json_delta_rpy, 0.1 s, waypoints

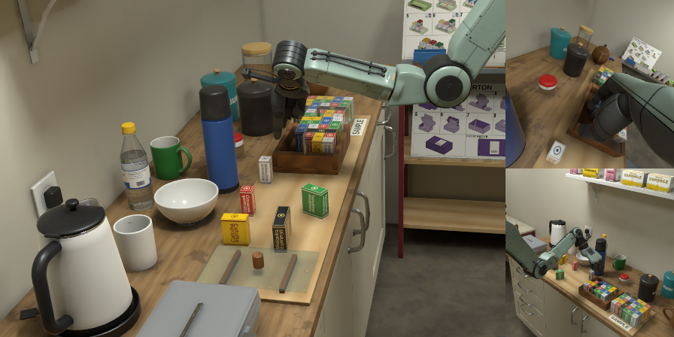R 671 -158 131, 20 -9 -98, -21 -98 5, 25, tips 20 25 149, 20 86 150, 8 53 90, -14 49 80. Camera 598 1454 776, 9 -90 -42, -99 -5 -9

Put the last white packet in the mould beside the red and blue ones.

{"arm": {"position": {"x": 8.9, "y": 15.1, "z": 0.3}, "rotation": {"roll": 0.2, "pitch": 0.0, "yaw": -0.6}, "grip": 0.17, "thumb": {"thumb_x": -0.1, "thumb_y": 4.9, "thumb_z": -1.0}, "index": {"index_x": -0.1, "index_y": -5.1, "index_z": -1.0}, "middle": {"middle_x": 0.1, "middle_y": 0.0, "middle_z": -2.0}, "ring": {"ring_x": 0.0, "ring_y": 0.0, "ring_z": -2.1}}}
